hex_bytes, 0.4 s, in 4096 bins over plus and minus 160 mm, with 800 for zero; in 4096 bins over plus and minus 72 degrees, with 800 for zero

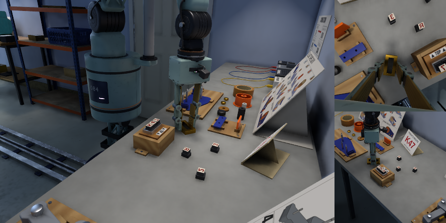R 81 369 721, 0 100 0, -90 0 -43, 43. Camera 1217, 1 41 91, 100 -4 0

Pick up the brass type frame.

8107F87C38127F5828CF8
